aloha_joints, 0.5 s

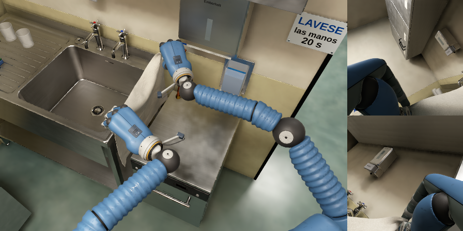R joints 124 -12 42 48 50 44 -78, 1042 84 422, 81 -8 -58, 59 0 81, 0, tips 26 64 196, 31 87 199, 11 72 101, -19 69 90. L joints 138 53 65 124 -146 -94 96, 724 400 423, 68 35 -64, -53 -37 -76, 0, tips 27 -64 196, 30 -87 198, 11 -72 101, -19 -69 90. Torso joints 13. Camera 29 428 1335, 56 -23 -80, -35 -94 2
[2.402, 0.927, 1.139, 2.163, -2.556, -1.644, 1.683, 0.00, 0.027, -0.064, 0.196, 0.030, -0.087, 0.198, 0.011, -0.072, 0.101, -0.019, -0.069, 0.090, 2.165, -0.209, 0.738, 0.838, 0.876, 0.772, -1.369, 0.00, 0.026, 0.064, 0.196, 0.031, 0.087, 0.199, 0.011, 0.072, 0.101, -0.019, 0.069, 0.090, 0.013]

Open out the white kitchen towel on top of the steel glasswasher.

[2.401, 0.914, 1.136, 2.156, -2.553, -1.659, 1.674, 0.00, 0.028, -0.077, 0.191, 0.032, -0.073, 0.193, 0.011, -0.072, 0.101, -0.019, -0.068, 0.090, 2.160, -0.217, 0.731, 0.832, 0.863, 0.781, -1.353, 0.00, 0.029, 0.079, 0.190, 0.033, 0.071, 0.192, 0.011, 0.072, 0.101, -0.019, 0.069, 0.090, 0.014]
